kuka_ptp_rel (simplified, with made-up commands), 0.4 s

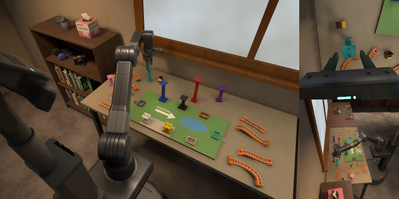R joints -25 67 25 0 87 104, 756 253 943, 0 0 -100, -98 -19 0, 60. Torso joints 437. Base. Camera -216 -359 1706, 61 39 -70, 52 -86 -2

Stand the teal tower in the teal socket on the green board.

PTP_REL {A1 0.03, A2 1.20, A3 1.50, A4 0.21, A5 -2.64, A6 -0.08}
GRIP(19.9)
